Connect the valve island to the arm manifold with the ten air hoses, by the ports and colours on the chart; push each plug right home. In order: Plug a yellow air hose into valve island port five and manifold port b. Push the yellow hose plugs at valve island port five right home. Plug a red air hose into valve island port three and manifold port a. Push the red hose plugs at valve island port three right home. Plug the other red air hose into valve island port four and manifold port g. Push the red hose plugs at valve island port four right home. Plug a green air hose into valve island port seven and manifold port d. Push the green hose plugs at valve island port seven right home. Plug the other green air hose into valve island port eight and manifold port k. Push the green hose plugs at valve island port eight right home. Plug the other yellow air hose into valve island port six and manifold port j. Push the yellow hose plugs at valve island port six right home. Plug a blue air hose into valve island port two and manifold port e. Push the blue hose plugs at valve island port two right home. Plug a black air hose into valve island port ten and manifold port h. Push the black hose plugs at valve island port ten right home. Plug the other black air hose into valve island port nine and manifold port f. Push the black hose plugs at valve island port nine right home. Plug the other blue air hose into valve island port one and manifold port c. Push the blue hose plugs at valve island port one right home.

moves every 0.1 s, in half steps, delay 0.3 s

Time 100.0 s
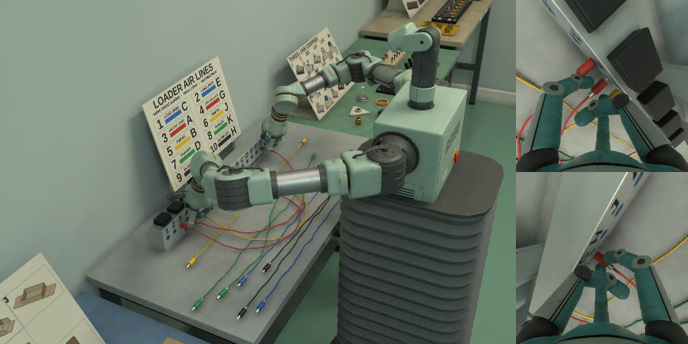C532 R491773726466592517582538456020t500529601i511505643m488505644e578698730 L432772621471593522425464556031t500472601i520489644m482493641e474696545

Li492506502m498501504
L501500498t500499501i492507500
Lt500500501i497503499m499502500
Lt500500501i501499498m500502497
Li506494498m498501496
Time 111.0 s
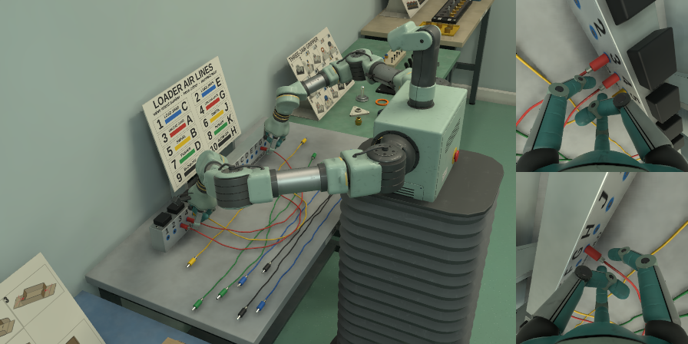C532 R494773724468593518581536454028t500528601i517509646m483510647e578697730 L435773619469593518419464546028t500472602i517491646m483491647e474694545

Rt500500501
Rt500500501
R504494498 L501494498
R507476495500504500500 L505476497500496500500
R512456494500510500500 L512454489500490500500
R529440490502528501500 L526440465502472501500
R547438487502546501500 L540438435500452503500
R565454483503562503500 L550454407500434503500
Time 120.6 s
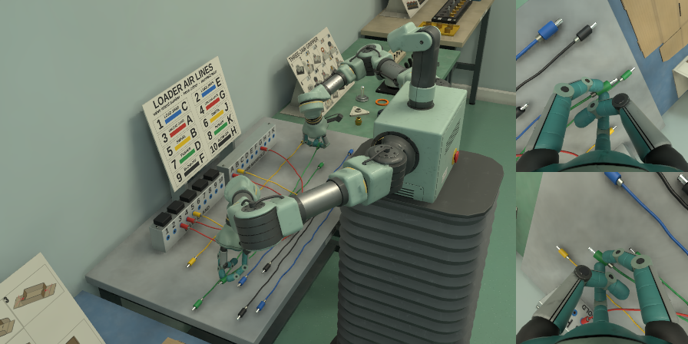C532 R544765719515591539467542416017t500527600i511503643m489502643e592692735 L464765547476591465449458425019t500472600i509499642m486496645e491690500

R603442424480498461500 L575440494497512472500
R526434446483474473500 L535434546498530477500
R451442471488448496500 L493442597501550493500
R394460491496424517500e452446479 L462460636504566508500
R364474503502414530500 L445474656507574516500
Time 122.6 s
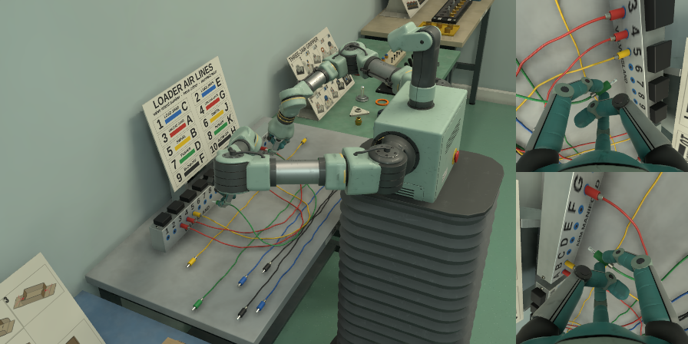C532 R493763699467592521578539451017t500527600i511503643m489502643e568692724 L454764631463592511412461529019t500472600i509499642m486496645e474692558

R478516511 L479516514
hold
R494500501
hold
hold
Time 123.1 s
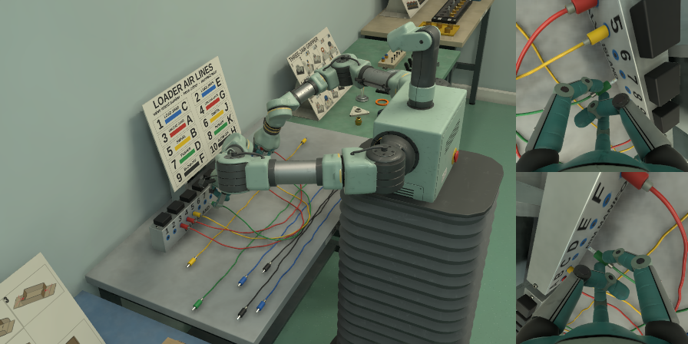C532 R483772701465592517583539459017t500528600i511503643m489502643e564697721 L449772640464592514415461536019t500472600i509498642m486496645e474696564

hold
hold
R499498502 L499498502t500500502
R495500503t500500501 L495498503
R491500505 L492498507
R491498505 L489498507
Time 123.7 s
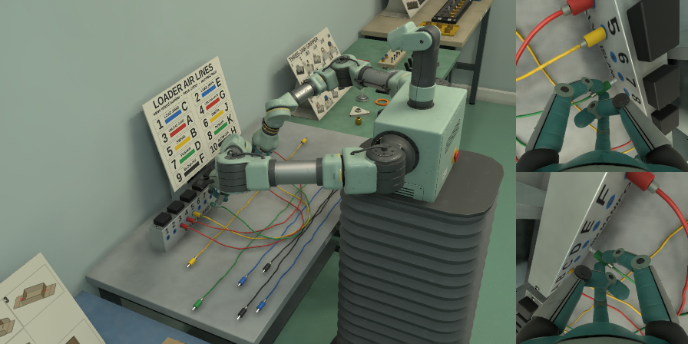C532 R482772701465592517582539459017t500528600i511503643m489502643e564698721 L448773640464592515416461536019t500472601i509498642m486496645e474697564

R489496507498498499500t500501502 L488496506501502498500
R489494507498498496500 L488496506501506498500t500500499
hold
hold
R499496502500500500500
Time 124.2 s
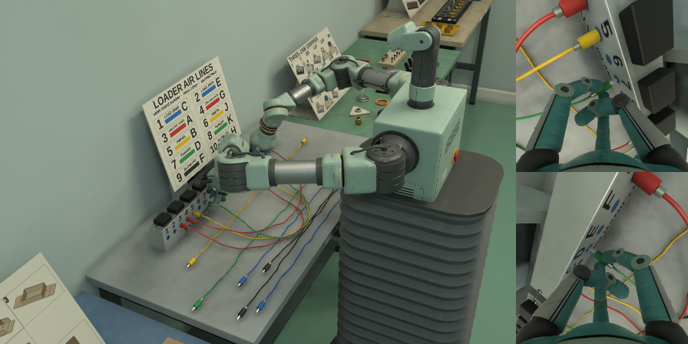C532 R480772702466592517583538459018t500528602i511503643m489502643e563698720 L446773642464592515416461537019t500472602i509498642m486496645e475697566

hold
R499498502
hold
hold
R495496503500500500500 L494496501500502500500
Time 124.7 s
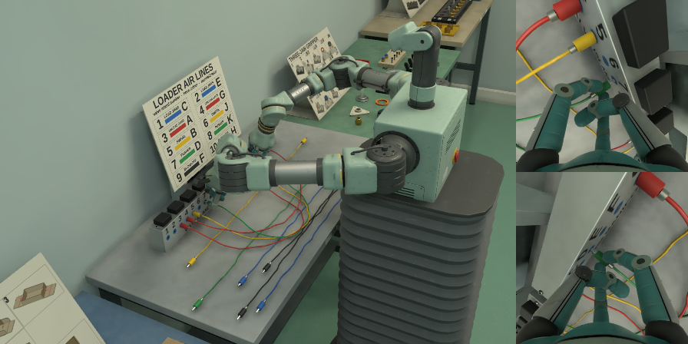C532 R480772703467593516584537459018t500529602i511504643m489503644e562698720 L445773642465592516416462539019t500472601i509498642m486495645e475697565

R491494505 L489494504
R488494508 L485494506
R487492510500500500500 L487494507500502500500
R489494507 L489494507
R493496505 L495496503
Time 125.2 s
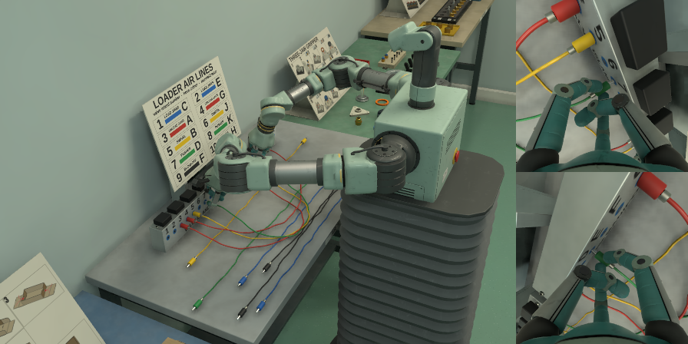C532 R479772703467593516584536459019t500529602i511505643m489504644e561698719 L445772642465592516416462539019t500472601i509497642m486494645e475697566

R500498500 L500498500
R506500499 L504500498
R507500498 L505500497
hold
hold
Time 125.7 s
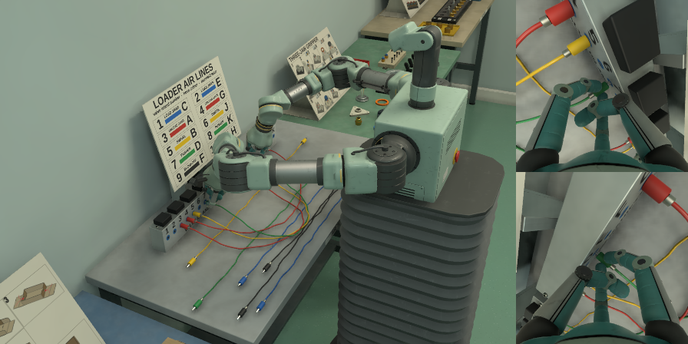C532 R478772704467593516584536459019t500529602i511506643m489504644e561698719 L444772643466593516416462540020t500472601i509496643m486493645e475697567

hold
hold
hold
Lt500500499i505497499m496498500
Li508495499m493496500
Lt500500501i508495499m491494500
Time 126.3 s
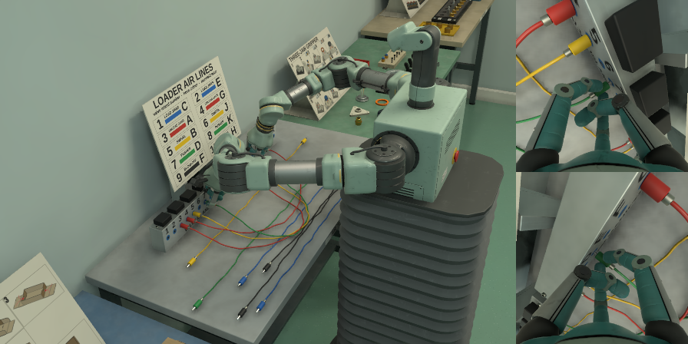C532 R478772703467593516584536459018t500529602i511504643m489503644e561698719 L444772642466592516417462540019t500472601i509498642m486494645e475697566

Li509494500m494496500
Li504496503m501499501
Lt500500501i501498504m504501501
Li497500503m505501501
Li498500503
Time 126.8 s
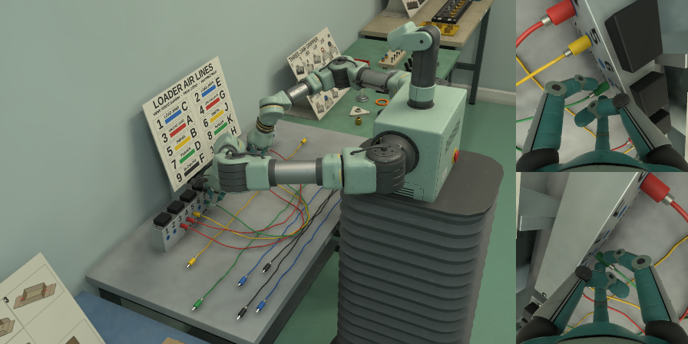C532 R478772703467593516584536459018t500529602i511504643m489503644e561698719 L444772642466592516417462540031t500472602i517493641m478489645e475697566

hold
hold
Ri504503499m496503499
Rt500500499i508505499m492505499
Rt500499498i508505498
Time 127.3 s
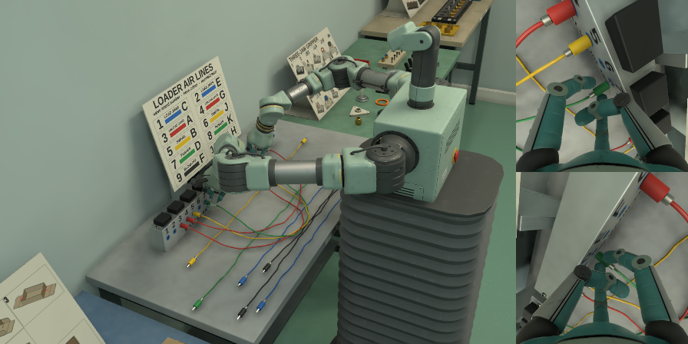C532 R478772703467593516584536459018t500529602i511504643m489503644e561698719 L444772642466592516417462540029t500471602i517491646m483490646e475697566

Ri510506500m490506500
Ri503503503m497503503
Ri498500503m501502503
Rt500501501i495499503m504500503
Rt500501502i497499503m504500502
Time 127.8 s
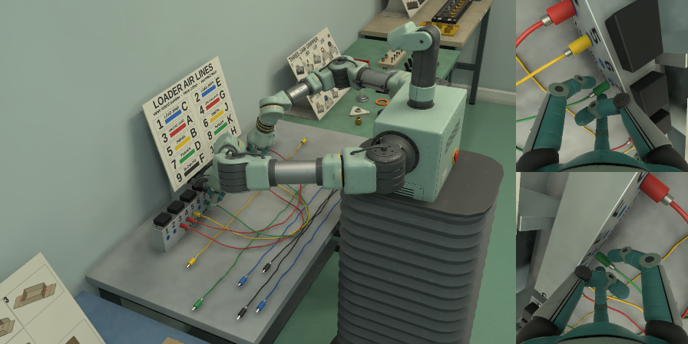C532 R478772703467593516584536459031t500528600i520509641m480508642e562698719 L444772642466592516417462540029t500471603i517491646m483490646e475697566

hold
hold
hold
hold
hold
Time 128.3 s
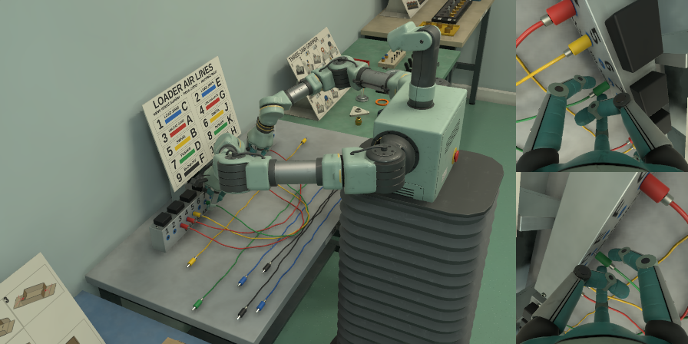C532 R478772703467593516584536459029t500529602i517510647m483509647e561698719 L444772642466592516417462540029t500472603i517491646m483490646e475697566

R505498497 L504498498
R508498496500502500500 L508498496500504500500
R513500493500506500500 L513498493500506497500
R518500491500508500500 L519498489500510497500
R517500488501508498500 L520498491500510497500
R516500490501508498500 L516496493500510497500
L514498496
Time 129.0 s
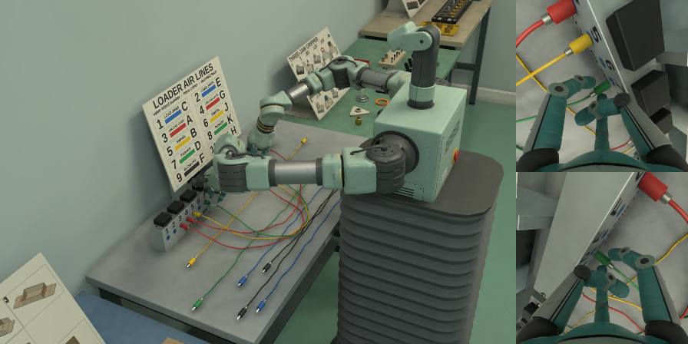C532 R479772703467593516583536458028t500529602i517510647m483509647e562698719 L445773642466593517417462541029t500472603i517491646m483490646e475697565

R508498493
R505498497
hold
L503496497
hold
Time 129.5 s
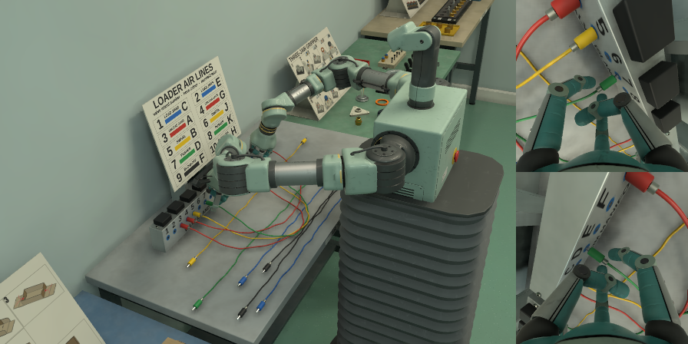C532 R481773702469593518581536455028t500529602i517510647m483509647e562698719 L447773641469593518419464545029t500471602i517491646m483490646e474697563

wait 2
Li491505500m508505500
Li482510490m518510490
Li482510490m518510490
Li483510488m517510488
Li482507488m517508488
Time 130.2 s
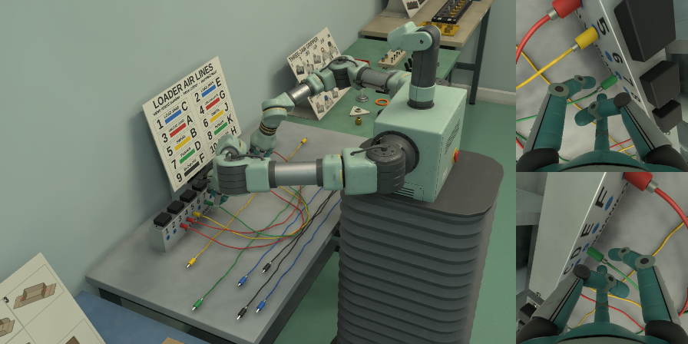C532 R482773702469593518581536455028t500529602i517510647m483509647e562698720 L448773641469593518419464545024t500471602i514492647m486492647e474697563

Li482506488m517506488
Li482504488
Lt500500499
Lt500500498
hold
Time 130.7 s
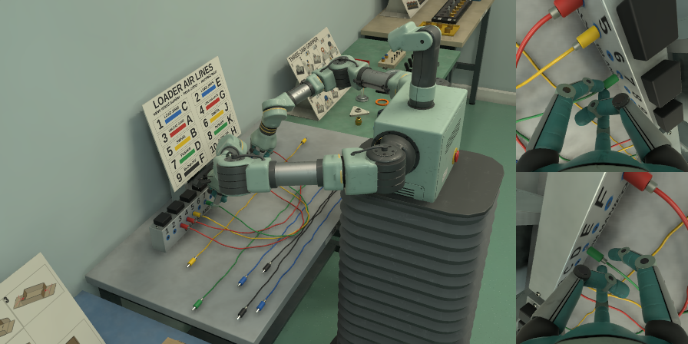C532 R482773702469593518581536455029t500529602i517510647m483509647e562698720 L448773641469593518418464545013t500472603i508499642m492499642e474697563

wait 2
Ri491495500m508495500
Ri482490490m518490490
Ri482490489m518490489
Ri483490488m517490488
Ri482493488m518493488
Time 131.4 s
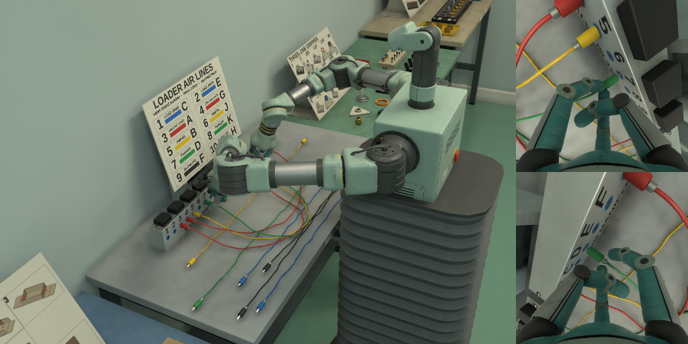C532 R482773702469593518581536455024t500529602i514508647m486508647e562698719 L448773641469593518418464545013t500472601i508499642m492499642e474697563

Ri481496488m519495488
Ri481497488m519497488
hold
Rt500500499
Rt500499498
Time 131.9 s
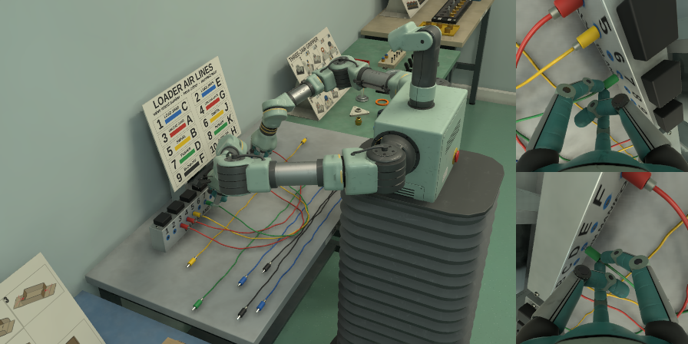C532 R482773701469593518582536455015t500529602i509501643m491501643e562698719 L448773641469593518418464545013t500472601i508499642m492499642e474697563

hold
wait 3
R493494505 L493496505
R488492508 L488494508
R481490511 L480492512
R476488514 L476490514
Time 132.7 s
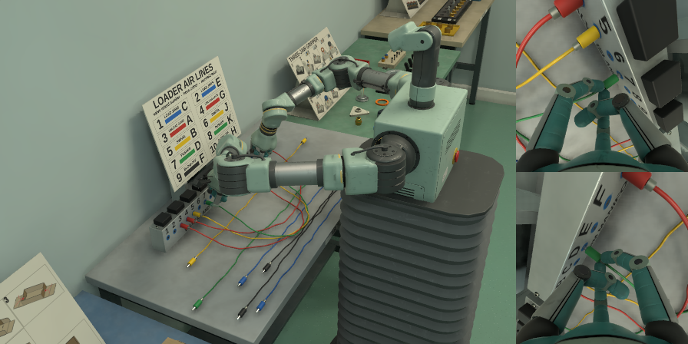C532 R482773701469593518582536455014t500528600i509502643m491502643e562698719 L448773641469593518418464545013t500472601i508499642m492499642e474697563

R473488517 L473490517
R472490519 L471490517
R472490519 L472492516
R475492515 L473492514
R479492514 L476492514t500500502
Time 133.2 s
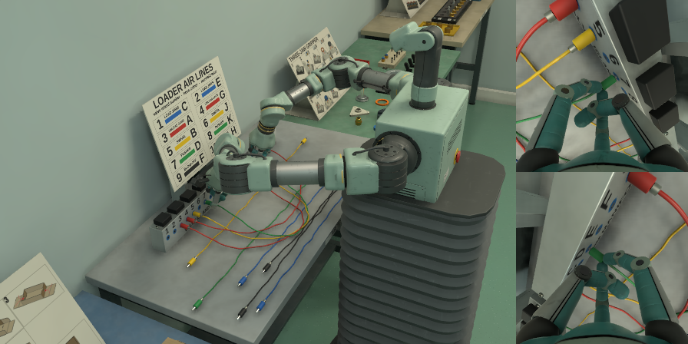C532 R480772702470594517582535454016t500528600i508506643m492506643e560698718 L446772642469594517418465546015t500472601i507495643m492495643e475697565

R483494512502500504500 L480494512
R497498503 L495498503
R511502496 L509504495t500500499
R519504492 L516506490
R520504491 L519506489i482511487m517511487
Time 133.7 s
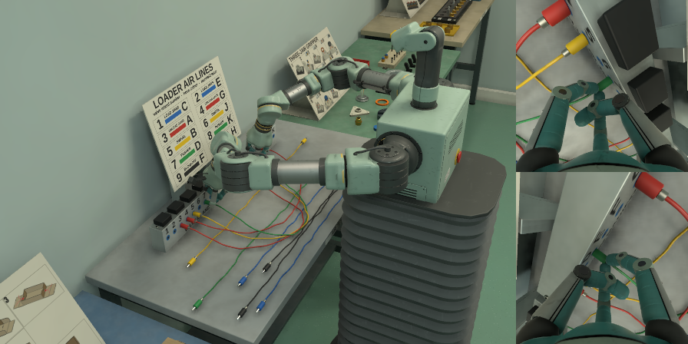C532 R478771703470594517582535454020t500528600i509511644m492511644e559698717 L445771643470594517418466546020t500472602i508489644m492490644e475697567

R516502493 L515502491
hold
hold
hold
hold
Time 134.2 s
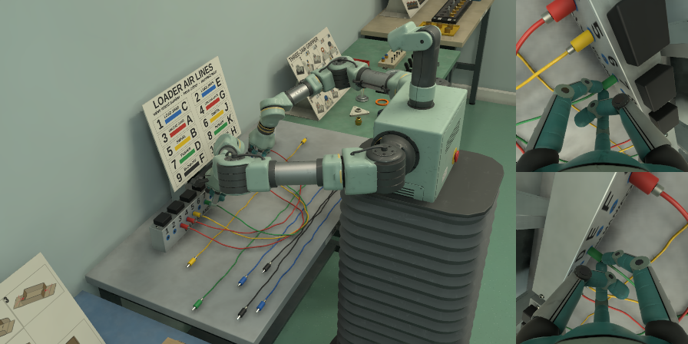C532 R480773702469593518581536454013t500528600i508503642m492502642e561698719 L446773642469593518419464546014t500472601i508498642m491499642e474697564

hold
hold
hold
Lt500500499i503497501m498497500
Li509495500m492495499
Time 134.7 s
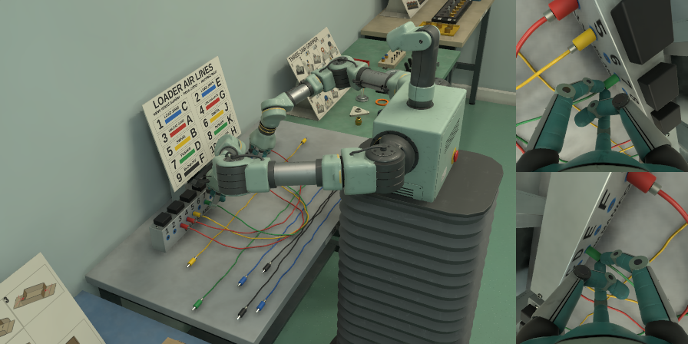C532 R481773702468593518581536454013t500528600i508501642m492501642e562698719 L447773641469593518419464545013t500472601i507500642m491500642e474697563

Li508495499
Lt500500501i508495499m491496499
Li508494503m493494503
Lt500500502i504495505m498495505
Li500497504m502497504
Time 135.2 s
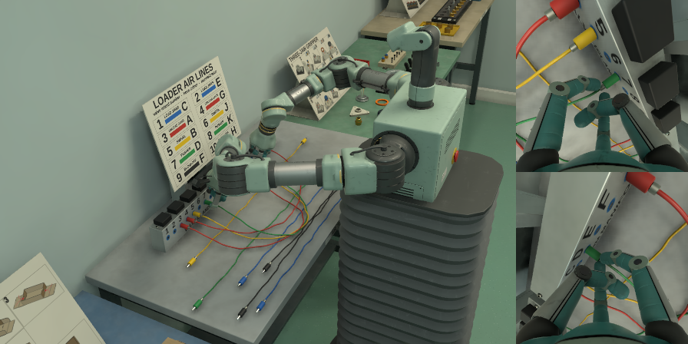C532 R481773702468593518581536454013t500528600i508501642m492501642e562698719 L447773641469593518419464545024t500472600i515495641m484496640e474697563

Li498499503m502498503
Lm502499502
hold
hold
Rt500501502i502503500m498503500 Li499500500
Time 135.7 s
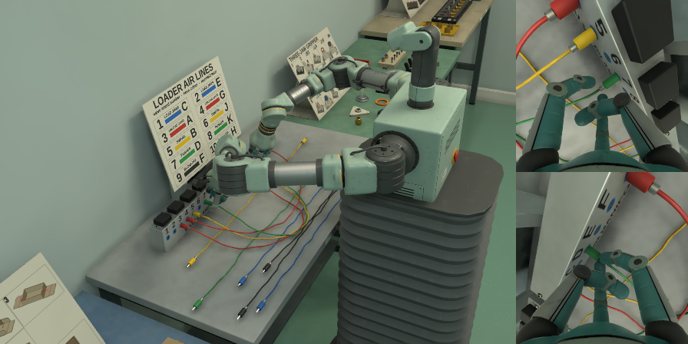C532 R481773702468593518581536454013t500528600i508501642m492501642e562698719 L447773641469593518419464545029t500472602i517491646m483490646e474697563

Rt500501500i508505499m492505499
Rt500500499
Rt500500499i509505499m491505499
Ri508505503m492505503
Rt500500501i503504505m497504505
Rt500500501i499502504m501502504
